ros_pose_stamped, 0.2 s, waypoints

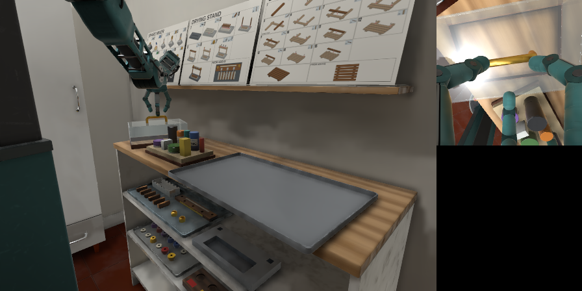R 567 363 158, 12 18 -98, 31 -94 -14, 57, tips 0 -37 152, 32 18 152, -32 19 152. Camera -217 -525 287, 79 55 -25, 57 -82 -1
pose: {position: {x: 0.5673, y: 0.3630, z: 0.1579}, orientation: {x: -0.983, y: -0.150, z: -0.074, w: 0.081}}
gripper: {position: 0.0568}
thumb: {thumb_x: 0.0000, thumb_y: -0.0366, thumb_z: 0.1519}
index: {index_x: 0.0316, index_y: 0.0182, index_z: 0.1522}
middle: {middle_x: -0.0321, middle_y: 0.0185, middle_z: 0.1520}

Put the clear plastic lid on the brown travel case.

pose: {position: {x: 0.5732, y: 0.3790, z: 0.1598}, orientation: {x: -0.969, y: -0.211, z: -0.088, w: 0.089}}
gripper: {position: 0.0570}
thumb: {thumb_x: 0.0000, thumb_y: -0.0368, thumb_z: 0.1517}
index: {index_x: 0.0324, index_y: 0.0187, index_z: 0.1521}
middle: {middle_x: -0.0325, middle_y: 0.0181, middle_z: 0.1519}
